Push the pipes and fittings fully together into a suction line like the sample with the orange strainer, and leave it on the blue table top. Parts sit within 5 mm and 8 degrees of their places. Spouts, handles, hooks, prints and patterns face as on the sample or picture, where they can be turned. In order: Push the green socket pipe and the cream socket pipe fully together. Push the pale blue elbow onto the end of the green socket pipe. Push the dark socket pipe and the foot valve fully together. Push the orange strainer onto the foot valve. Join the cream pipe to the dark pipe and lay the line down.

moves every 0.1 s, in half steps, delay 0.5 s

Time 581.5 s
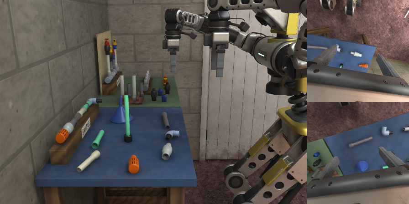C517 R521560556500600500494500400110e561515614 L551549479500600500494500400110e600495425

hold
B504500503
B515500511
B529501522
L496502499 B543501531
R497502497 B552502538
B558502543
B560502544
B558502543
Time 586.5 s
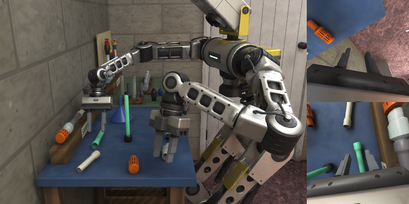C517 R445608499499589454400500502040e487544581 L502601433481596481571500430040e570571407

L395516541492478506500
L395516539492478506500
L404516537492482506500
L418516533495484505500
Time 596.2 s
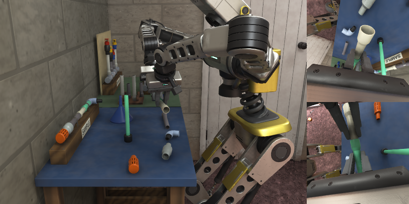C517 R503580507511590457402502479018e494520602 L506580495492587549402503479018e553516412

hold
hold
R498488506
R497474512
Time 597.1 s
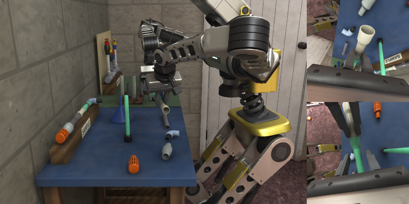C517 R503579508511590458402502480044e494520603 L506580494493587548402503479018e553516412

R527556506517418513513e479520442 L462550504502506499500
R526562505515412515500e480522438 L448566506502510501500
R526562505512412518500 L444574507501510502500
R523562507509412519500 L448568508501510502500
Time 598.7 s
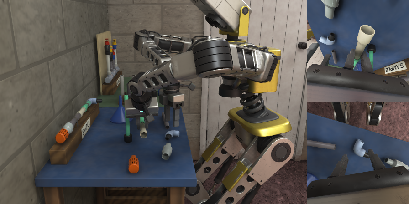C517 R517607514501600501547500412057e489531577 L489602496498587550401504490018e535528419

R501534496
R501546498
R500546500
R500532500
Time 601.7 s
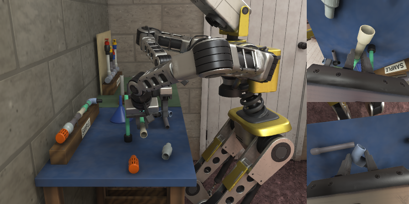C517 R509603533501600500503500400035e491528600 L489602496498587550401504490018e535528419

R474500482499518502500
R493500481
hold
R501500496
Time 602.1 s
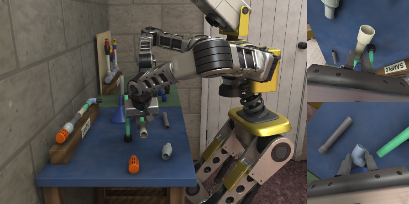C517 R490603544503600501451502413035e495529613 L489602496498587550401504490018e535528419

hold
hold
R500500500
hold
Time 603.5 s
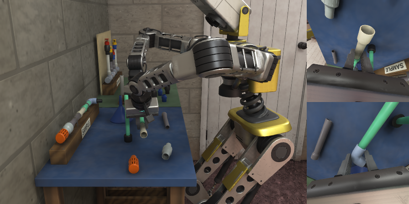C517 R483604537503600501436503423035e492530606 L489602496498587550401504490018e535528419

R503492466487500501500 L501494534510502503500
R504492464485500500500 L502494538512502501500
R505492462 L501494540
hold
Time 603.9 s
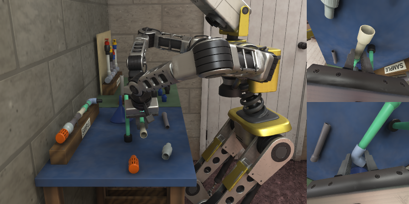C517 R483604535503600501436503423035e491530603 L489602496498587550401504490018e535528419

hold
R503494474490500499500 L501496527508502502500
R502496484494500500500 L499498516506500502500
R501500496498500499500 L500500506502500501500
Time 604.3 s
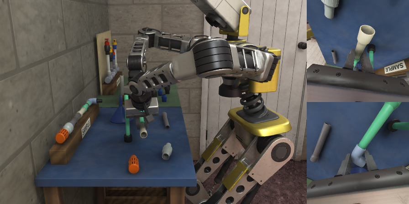C517 R483604534503600501436503423035e491530603 L489602496498587550401504490018e535528419

R499502504502500499500 L501502498500500500500
R498502506
L501502496498500499500
hold
hold
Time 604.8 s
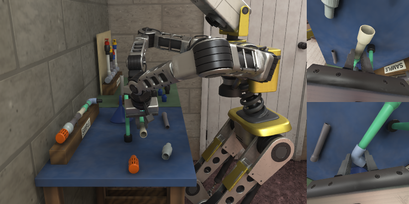C517 R483603534503600501436503423035e491530603 L489602496498587550401504490018e535528419

R513508506501500502500 L513508497499500504500
R526518505501500504500 L525518501498500506500
R528532504501500504500 L529532500498500506500
R524542503499500504500 L525542501501500504500
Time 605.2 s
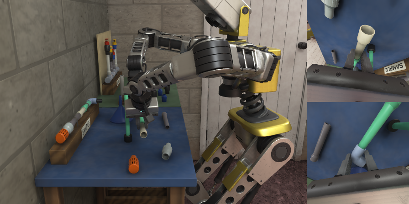C517 R483603534504600501437503423035e491530603 L489602496498587550401504490018e535528419

R514548502 L515548500e493510504
R504546501 L506546500499500502500e487512509
R500538500 L500538500
R500528500 L500528500
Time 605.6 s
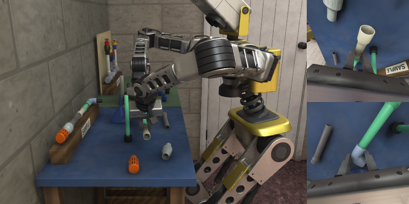C517 R487606535501600501436501423035e491530603 L492605497496587550401501490018e536528419

R500516500500500500500 L501516498
R500508500 L500508500
hold
L500502500
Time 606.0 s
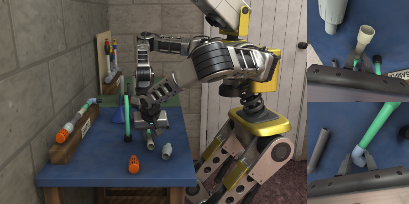C517 R489616535500600501437500423035e490535602 L495615497495587550401500489018e535530419

hold
hold
R500500500502500501525 L500502500502500501526
hold
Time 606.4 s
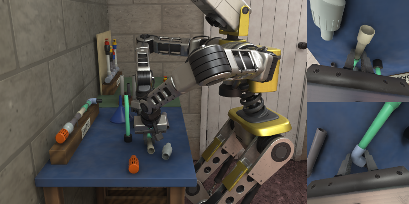C517 R489619535499600500437500423035e490537601 L495618497494587549401500489018e534532420

hold
hold
hold
hold
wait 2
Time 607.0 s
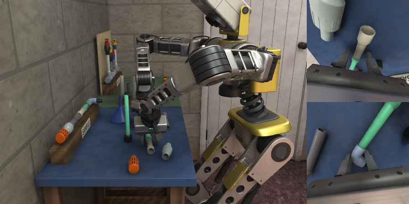C517 R489619535499600500437500423035e490537601 L495618497494587550401500490044e534533420

hold
hold
R500486500 L502488492
R500470500 L502472484
R502454501498496499500e506470508 L506456473500502500500
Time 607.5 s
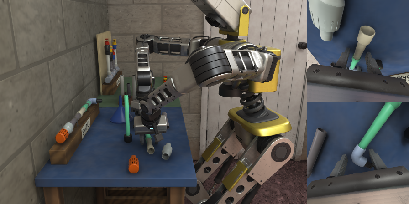C517 R489619535499600501437500423060e490537601 L495618497494586550401499490044e534533419

R505448504499488498500 L511450462498506499503
R513462512496466493500 L526464443496514499500
R523484521495444488500 L542484427496522499500
R529496529494426484500 L551498417496526499500
R534500533495414482480 L553500415496528501500e575526461
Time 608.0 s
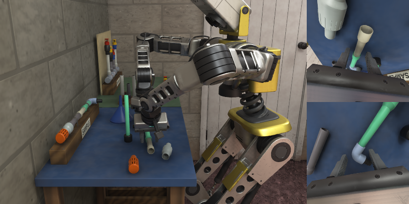C517 R489615535499600501437500422060e490535602 L495614494494586550401499490044e536532418

R536500535499410481500 L541502435496522499500e558524473
R535500537502408480500 L524502459496514499500
R534500541505410481500 L509502482
R534500543507410481500e496498491
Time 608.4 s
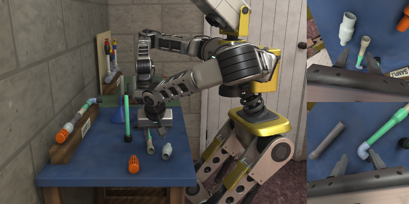C517 R493608538506600498464501407060e492532607 L502608481500588548400499502047e548530410

R530500540511408484500e493490481
R528500541515408485500
R527500543518410488500
R523500542517412490500
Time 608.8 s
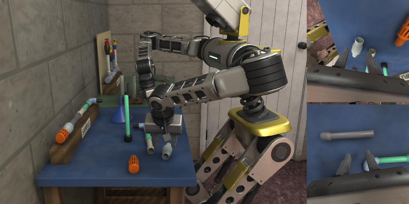C517 R500608546519598506531500405040e494534612 L509608468507589546401500516047e560535404

R521498537516418494500
R517498530515430498500e492488469
R511500520511454499500e494488476
R506500510504478499500
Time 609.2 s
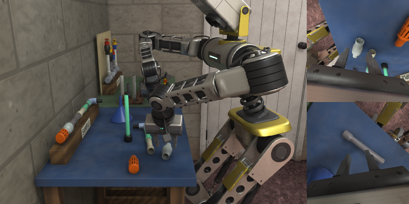C517 R507608555518594529584500446040e493534608 L509608468507589545401500516047e561535404

hold
R500500500500498500500
hold
hold
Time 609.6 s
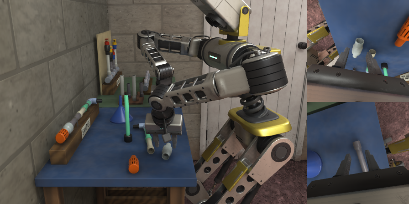C517 R511608563500589546600500500040e491532602 L509608468507589545401500516047e561535404

R501516498 L500516500500502500500
R499534496 L500534500
R499548498 L501546498
R500548500 L502548499
R500532500 L500532500
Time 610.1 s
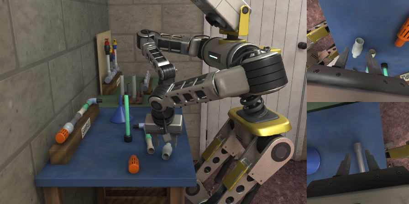C517 R512608564497589546600500506040e490532601 L509608468507589545401500516047e561534404

R500512500 L500512500
L500502500
hold
R500500500500500500460 L500500500501500498460
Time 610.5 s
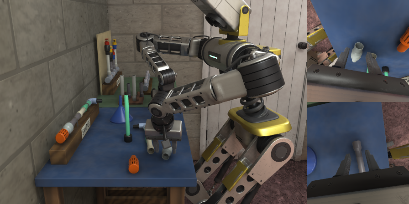C517 R511614563497588547600500506040e489536599 L509614468508589545401500517047e559536404

L500498500501500498460
L500498500500500500468
hold
hold
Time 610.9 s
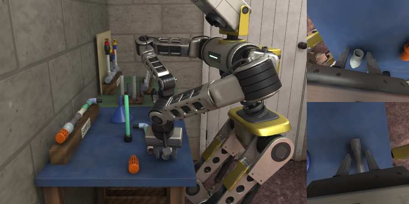C517 R512618563497589546600500506040e489539598 L510619468507589545401500517047e558538404

hold
hold
hold
hold
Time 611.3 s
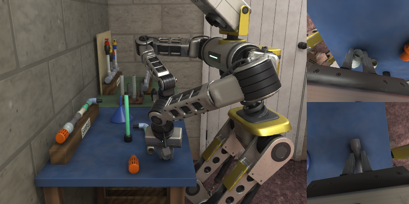C517 R512618563497589546600500506018e489539598 L510618468508589545401500517024e557538405

hold
R500488500 L500486500
R500472500500502500500 L498472499
R501450498500504500500 L497450495
R502434492500512500500 L495434488
R508430479500532500500 L486432467500496500500
R510438465500554500500e504470493 L481442451500494500500
R513460456500572500500e501484488 L483464458
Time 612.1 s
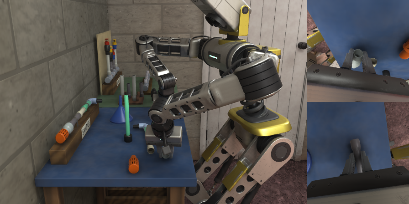C517 R512616563497589546600500506018e489537599 L509615468508589545401500516024e558537404

R515480448500582500500e498496491 L490486476500498500500
R514494444500586500500e497506495 L494496490
R512500441498586499500e499510498
R512502441498586499500e500506506
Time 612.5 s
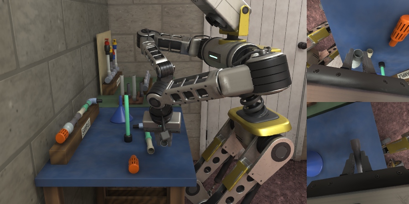C517 R513603560505589546599500488018e490531600 L507603463507589545401500514024e562534403

R511500441500586500500e501502511
R509500440499586502500e503502513
R507500440499584502500e503502513
R501500438500584500500e503500513
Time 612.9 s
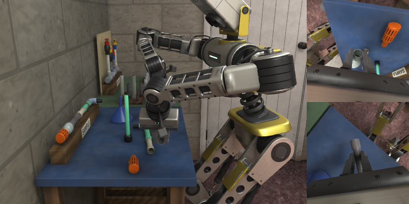C517 R516599547533589532569500427018e490530598 L505600458506589545401500513024e565534402

R497500439500586500500e504490514
R492500440499586502500e506484510
R490500439499586502500e505478504
R488500440500586500500e505470491
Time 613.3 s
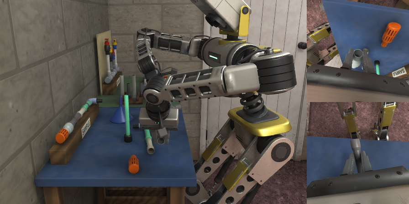C517 R518599535545589509519500402018e490530599 L505600458506589545401500513024e565534402

R487500442500586500500
R486498446500582500500
R487498451500578500500e518424443
R488500455500570500500e527412427
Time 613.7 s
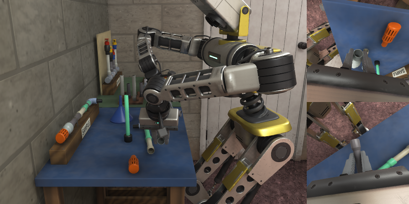C517 R517599522541589480456500410018e491529601 L505600458506589545401500513024e565534402

R488500461500562500500
R489498466500556500500
R489498464500550500500 L502500509
R489500457500542500500 L503500519
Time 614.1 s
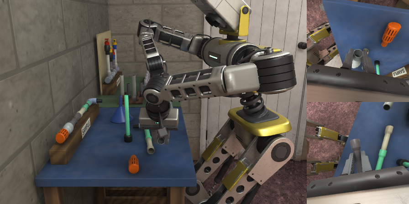C517 R514599509521589460412500453018e492520597 L505600458506589545401500513024e565534402

R490500462500528500500 L504500524
R495498474 L503500519
R498498485 L503498513e495492503
hold
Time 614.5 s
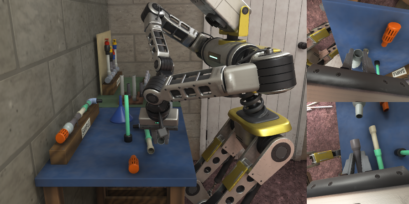C517 R511599501502589455400500496018e499503580 L505600458506589545401500513024e565534402

hold
R499498498
R498496493
R498498485
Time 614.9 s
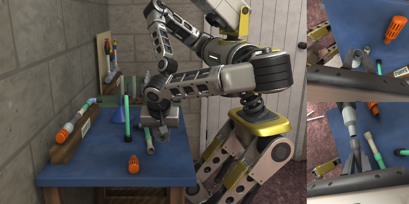C517 R510599494494589456401500512018e503500570 L506600463506589545401500513024e564534403

R498500479
R496500476
R496498476 L499500502
R498498479498500499500 L500500506502500499500
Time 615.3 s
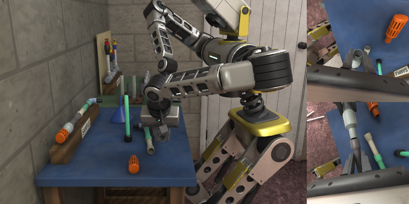C517 R510599493494589456401500513018e503500569 L506600463506589545401500513024e563533403

R499496481496500501500 L503500511504500499500
R498492479491500502500e505496491 L505500520506502500500
R496490472489498501500e503498490 L509498527507502498500
R495488465487498501500e501502490 L510498532509502498500
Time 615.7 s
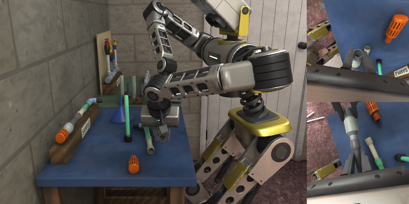C517 R509598489494590456401500513018e502501567 L506600463506589545401500513024e563533403

R494486461e501504490 L511500536
R494486461487500501500
hold
hold
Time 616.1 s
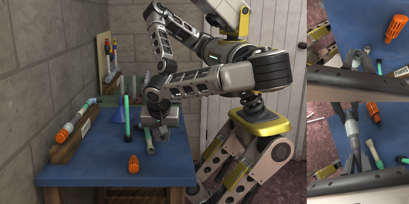C517 R509599487494589456401500513018e502502565 L506600463506589546401500514024e563533403

R495492474490500499500 L507500527507502498500
R498496485494500500500 L504502516504500499500
R500500494498500499500 L501502504502500501500
R501502502502500501500 L499502496500500500500
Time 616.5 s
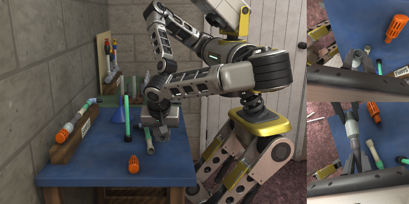C517 R509599487494589456401500512018e503502565 L506600463506589546401500513024e563533403

R500502506
R500502506 L499500496
hold
hold
L499500496500498500533
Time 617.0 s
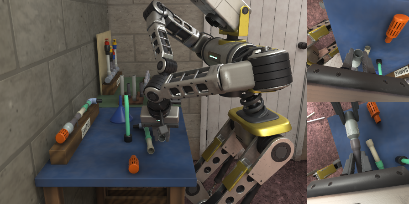C517 R509598487494590456401500512018e502502565 L506600463506589546401500513024e563533403

hold
R501500502501502498500
hold
R500498500500500500500
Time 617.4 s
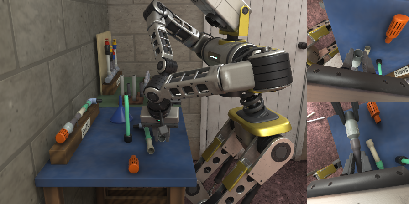C517 R509599487494589456401500512018e502502565 L506600463506589546401500514024e563533403

hold
hold
hold
L499490496
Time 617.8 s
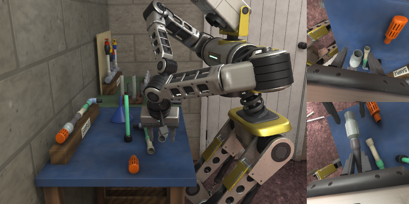C517 R509599488495590457401500513018e502502565 L506600463506589546401500513057e564533403

L497478489
L495462480
L490456476
R498500499 L475470478500494500500
L455494483500488500497
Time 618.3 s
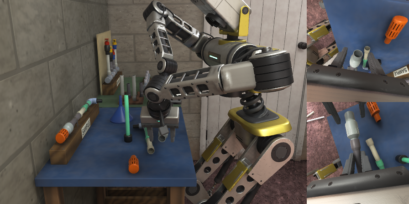C517 R509599488494590457401500513018e502502565 L506600463506589546401500513057e564533403

L436524484500482500500
L425548485500480500500
R499500498498500499500 L429564486500480500500e445510520
R499500496 L439566489500484500500
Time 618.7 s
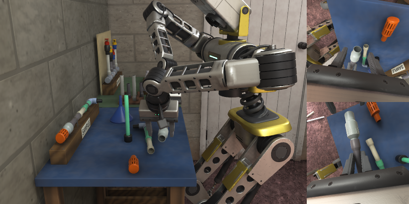C517 R509599488494590457401500513018e502502565 L505593459506589546401500513057e566532403

L461552491499490502500
R501500498 L483532495499494502500
L494514498
hold
